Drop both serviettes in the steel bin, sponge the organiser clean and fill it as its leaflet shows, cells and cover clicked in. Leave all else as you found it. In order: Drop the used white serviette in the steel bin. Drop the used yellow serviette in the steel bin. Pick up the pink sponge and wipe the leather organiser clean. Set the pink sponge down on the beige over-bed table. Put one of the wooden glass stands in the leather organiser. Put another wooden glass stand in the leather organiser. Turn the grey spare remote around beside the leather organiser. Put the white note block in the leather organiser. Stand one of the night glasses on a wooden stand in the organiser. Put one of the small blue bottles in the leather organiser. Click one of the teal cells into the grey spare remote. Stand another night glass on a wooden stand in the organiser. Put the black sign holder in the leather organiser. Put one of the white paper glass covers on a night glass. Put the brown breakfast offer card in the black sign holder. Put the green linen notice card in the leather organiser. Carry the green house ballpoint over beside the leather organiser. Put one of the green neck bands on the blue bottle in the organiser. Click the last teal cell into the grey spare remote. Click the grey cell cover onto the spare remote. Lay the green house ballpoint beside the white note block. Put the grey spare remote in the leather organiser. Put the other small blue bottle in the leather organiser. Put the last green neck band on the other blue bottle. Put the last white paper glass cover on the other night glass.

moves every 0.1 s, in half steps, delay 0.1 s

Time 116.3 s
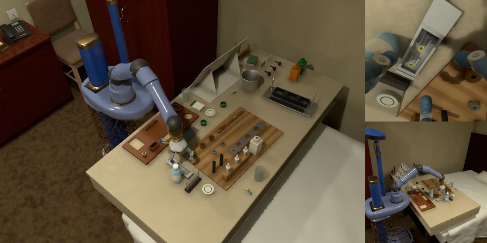C548 R479846491507599490566503575079t500452646i541524646m459524646e435750559

R497526499
R495544498
R493558499
R495560498
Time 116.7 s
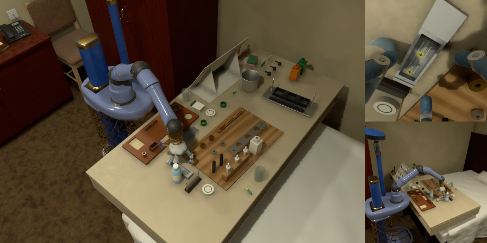C548 R479853491507599490566503575079t500452646i541524646m459524646e435752558

R497552499
R500536500
R500522500
hold
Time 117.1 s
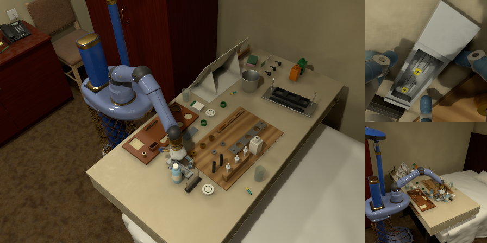C548 R478863491507599490566503575079t500452646i541524646m459524646e437757555

R498502501
hold
Ri500499501
Rt500503500i498498501m502499500
Rt500505500i496497500m504498500
Ri496497500
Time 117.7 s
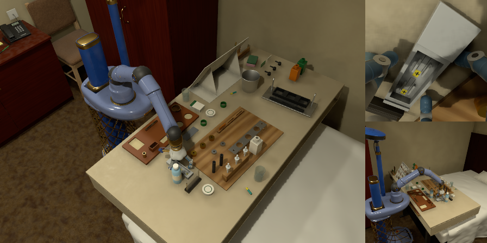C548 R478863491507599491566502575077t500454646i540524646m460523646e437757555

Rt500505500i496497500m504497500
Rt500505500i496497500m504497500
Rm504498500
Rt500504500i496497500m504498500
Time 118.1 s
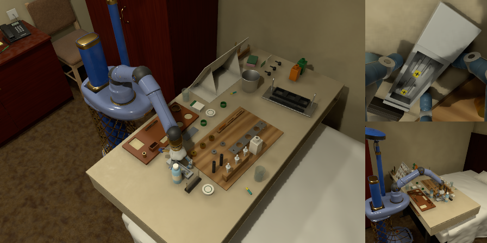C548 R478864491507599490566502575066t500460646i536521646m464520647e437757555

Rt500504500m504498500
Rt500504500i496498500m504497500
Rt500499500m500499500
Ri496498500m499500500
hold
Ri497497500
Ri497497500
Ri497497500
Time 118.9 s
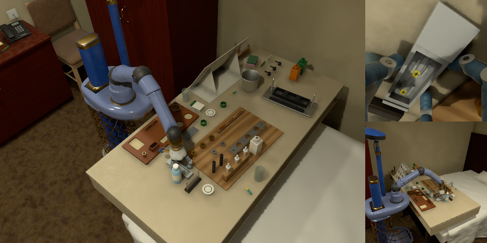C548 R478864491507599490566503575060t500460647i530518646m466519647e437757555

Ri496497500
hold
Ri496497500
Rt500503499i497498499m504498499
Rt500509498i491494497m511494497
Rt500514497i486491494m516491495
Rt500514497i485489494m514491496
